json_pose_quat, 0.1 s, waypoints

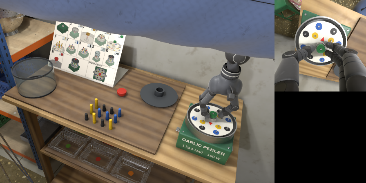R 799 -483 158, 1 0 -100, -61 80 0, 31, tips 0 -27 177, 15 26 178, -15 26 178. Camera 114 -702 752, 57 53 -63, 72 -69 7
{"arm": {"position": [0.799, -0.483, 0.158], "rotation": [0.003, -0.320, 0.948, 0.000], "gripper": 0.031, "thumb": [0.000, -0.027, 0.177], "index": [0.015, 0.026, 0.178], "middle": [-0.015, 0.026, 0.178]}}

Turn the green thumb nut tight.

{"arm": {"position": [0.800, -0.482, 0.158], "rotation": [0.002, -0.587, 0.810, 0.002], "thumb": [0.000, -0.028, 0.177], "middle": [-0.015, 0.027, 0.178]}}
